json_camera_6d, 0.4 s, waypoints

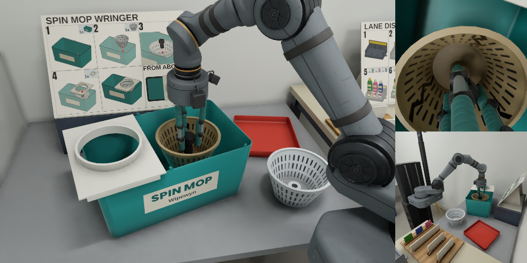R -26 24 870, -1 80 59, -99 -7 8, 38. Camera 691, 2 -80 -59
{"arm": {"position": [-0.026, 0.024, 0.870], "rotation": [-0.104, 0.589, -0.801, -0.994, -0.073, 0.076], "gripper": 0.038}}

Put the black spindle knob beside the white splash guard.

{"arm": {"position": [-0.026, -0.021, 0.833], "rotation": [-0.424, 0.531, -0.734, -0.906, -0.262, 0.333], "gripper": 0.028}}
